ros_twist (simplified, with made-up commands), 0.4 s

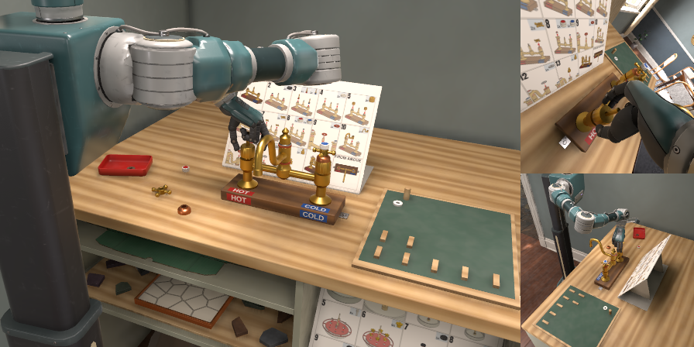R 496 -183 1002, 0 0 -100, 13 -99 0, 42, tips 15 18 124, 24 76 126, 6 75 125, -10 40 66, -21 39 59. Base. Camera -636 -498 1512, 87 22 -45, 25 -97 2

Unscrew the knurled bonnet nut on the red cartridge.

twist: {linear: {x: -0.001, y: -0.001, z: 0.000}, angular: {x: -0.01, y: 0.00, z: -0.36}}
gripper: {position: 0.043}
thumb: {thumb_x: 0.000, thumb_y: 0.000, thumb_z: 0.000}
index: {index_x: 0.000, index_y: 0.000, index_z: 0.000}
middle: {middle_x: 0.000, middle_y: 0.000, middle_z: 0.000}
ring: {ring_x: 0.000, ring_y: 0.000, ring_z: 0.000}
little: {little_x: 0.000, little_y: 0.000, little_z: 0.000}
cmd_vel: {linear: {x: 0.000, y: 0.000}, angular: {z: 0.000}}
